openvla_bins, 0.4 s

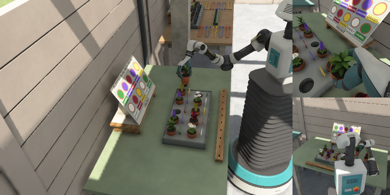R 284 -158 1868, 22 96 20, -95 25 -18, 52, tips 15 13 125, 24 79 125, 7 80 125, -10 42 56, -22 41 51. Base. Camera 1161, -9 -79 -61

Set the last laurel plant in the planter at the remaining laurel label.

177 157 88 124 108 112 98 128 128 128 128 128 128 128 128 128 128 128 128 128 128 128 128 128 128
